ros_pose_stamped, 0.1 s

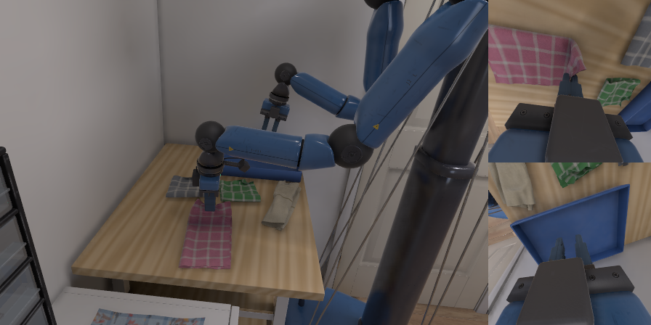R 361 -273 162, 18 0 -98, 97 -17 17, 24. L 539 75 74, 0 -15 -99, 1 -99 15, 3. Base. Camera 480 828 583, -3 -90 -44, -100 0 6
right_pose: {position: {x: 0.3615, y: -0.2726, z: 0.1617}, orientation: {x: 0.763, y: 0.640, z: 0.069, w: 0.057}}
right_gripper: {position: 0.0239}
left_pose: {position: {x: 0.5390, y: 0.0754, z: 0.0739}, orientation: {x: 0.997, y: 0.004, z: 0.001, w: 0.078}}
left_gripper: {position: 0.0034}
base: {forward: 0.0000, left: 0.0000, turn_left: 0.000}

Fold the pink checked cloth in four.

right_pose: {position: {x: 0.3614, y: -0.2724, z: 0.1618}, orientation: {x: 0.763, y: 0.640, z: 0.069, w: 0.057}}
left_pose: {position: {x: 0.5391, y: 0.1011, z: 0.0792}, orientation: {x: 0.994, y: 0.009, z: 0.001, w: 0.105}}
left_gripper: {position: 0.0036}
base: {forward: -0.0001, left: 0.0000, turn_left: 0.000}
